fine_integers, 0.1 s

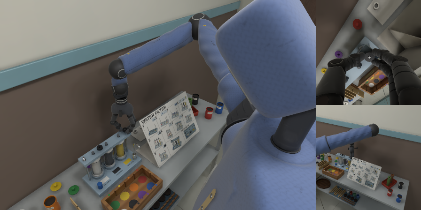R 656 -393 1062, 0 0 -100, -93 -38 0, 16, tips 0 -20 176, 15 19 178, -15 20 177. Base. Camera 148 291 1822, 34 -74 -58, -91 -42 2
65642,-39327,106186,-26073,17498,39,1650,0,-1984,17641,1517,1874,17795,-1517,1957,17749,0,0,0

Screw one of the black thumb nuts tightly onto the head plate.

65659,-39429,106225,-21862,22532,54,160,0,-741,17072,1517,845,17395,-1517,988,17478,0,1,-1
